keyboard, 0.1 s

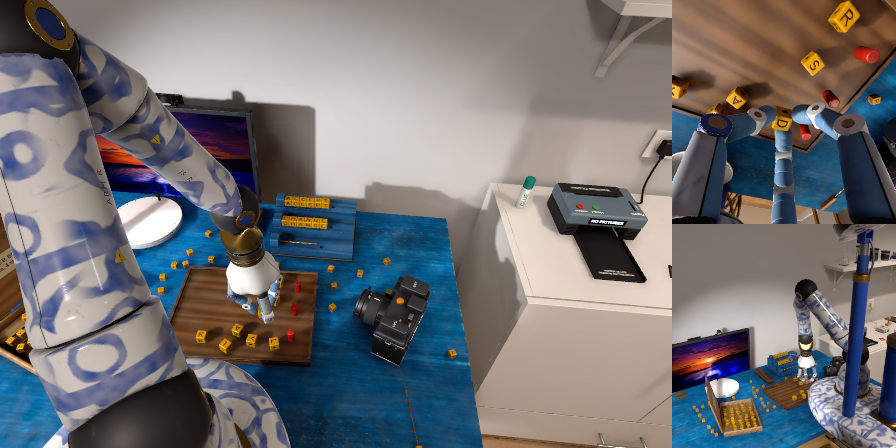R -118 658 471, 8 100 0, 99 -8 -6, 18, tips 0 -17 146, 15 9 146, -14 8 147. Base. Camera 731, 2 68 73, 100 -3 0

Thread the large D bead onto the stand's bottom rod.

> d9 r8 w16 q6 x15
